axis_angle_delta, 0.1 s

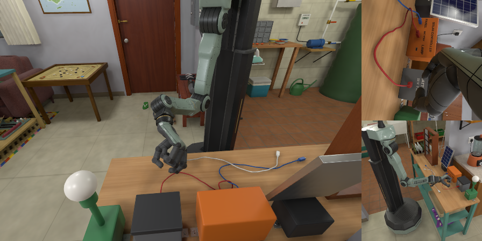R 620 256 99, 77 25 -59, -24 97 10, 13, tips 22 33 129, 23 79 131, 7 52 89, -13 48 79. Base. Camera 837 583 557, -57 -62 -55, -73 68 -1

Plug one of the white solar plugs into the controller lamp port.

position: -1.6 -1.1 0.3; rotation: 0.02 -0.06 -1.00 8.5; gripper: 1.4; thumb: 0.0 0.0 0.0; index: 0.0 0.0 0.0; middle: 0.0 0.0 0.0; ring: 0.0 0.0 0.0
base: 0.0 0.0 0.0
